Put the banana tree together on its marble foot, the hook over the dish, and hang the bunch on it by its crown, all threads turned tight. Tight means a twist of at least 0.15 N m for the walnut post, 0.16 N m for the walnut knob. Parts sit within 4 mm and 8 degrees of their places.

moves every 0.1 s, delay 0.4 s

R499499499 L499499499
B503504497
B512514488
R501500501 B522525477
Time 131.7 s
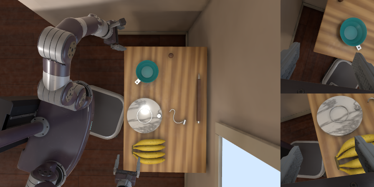C592 R477791170508573567599501487094e454683138 L473779318543590497509493401094e436666287

B528532470
B531535469
B529533471
B520524479
B509511489
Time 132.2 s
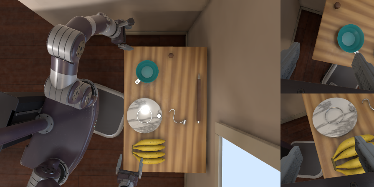C592 R483791170512573567598501482094e458683139 L485778318543590495504493400094e445666289

hold
hold
hold
hold
hold
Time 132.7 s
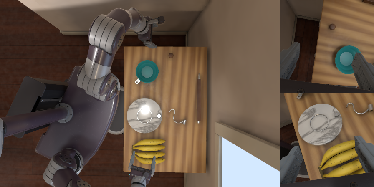C592 R496792173516574566597501474094e468683143 L511779320541591492496492400094e468666293

hold
hold
hold
L498500485504497503460
L500503470507495507460
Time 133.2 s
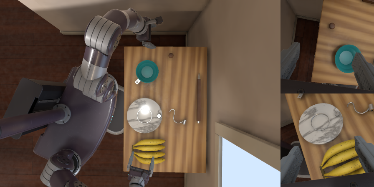C592 R495792172516574566597501474094e468683143 L510779320542591492496493400094e469666294

L500507458510493511460
L498512450512491513478
L497519449512491512500
L496525451512491512500
L495529455511492511500e533521472
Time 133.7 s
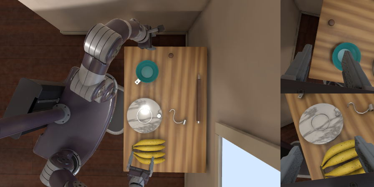C592 R495791172517574566597501474094e468683143 L509780311535594501502500400054e470665287

L497533458510493511500e547525471
L500537460509493510500
L500540461508493509500
L499542462508493508500
L499543466507494507500
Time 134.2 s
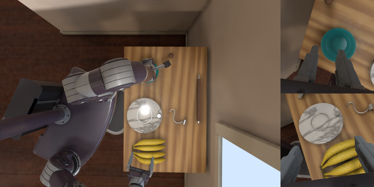C592 R495791172517573566597501474094e468683143 L507793284511595528517526405032e479670266

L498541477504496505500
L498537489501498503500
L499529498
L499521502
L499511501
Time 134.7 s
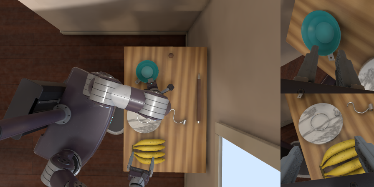C592 R495792172517573566597501474094e468683143 L507816264490589545523546414032e505693242

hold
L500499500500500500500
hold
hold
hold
